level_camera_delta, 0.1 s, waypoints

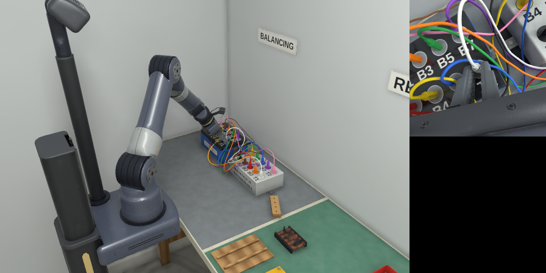R 55 851 1477, 56 82 12, 22 0 -98, 12. Base. Camera 966, -2 49 87, 100 4 0

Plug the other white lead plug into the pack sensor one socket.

R500500500500500501509 B500500500
